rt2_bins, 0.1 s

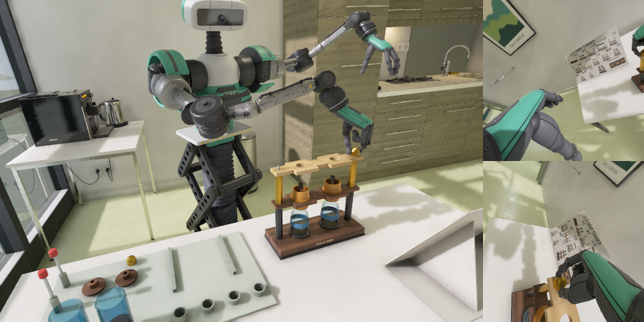R 557 124 1019, -1 -1 -100, 87 50 -1, 6, tips 5 32 125, 27 61 125, 7 45 69, -10 41 62, -22 41 56. L 410 489 1205, 0 0 -100, -100 1 0, 96, tips 15 12 123, 21 -106 124, 4 -106 125, -13 -107 122, -28 -104 102. Base. Camera 952 -597 1309, -74 55 -38, 62 79 -5

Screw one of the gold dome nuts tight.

0 128 128 128 128 128 128 255 128 129 127 127 128 128 128 128 128 128 128 128 128 128 128 128 128 128 128 128 128 0 128 128 128 128 128 128 128 128 128 128 128 128 128 128 128 128 128 128
